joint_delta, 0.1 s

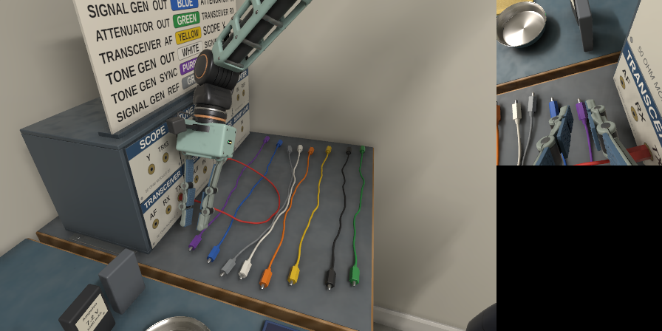R joints -8 60 -2 73 37 59 -124, 594 200 63, -15 47 -87, 95 31 1, 23. Torso joints 443. Camera 235 477 440, 54 -67 -51, -79 -62 -3

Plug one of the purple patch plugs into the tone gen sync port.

R501516503492501492497500
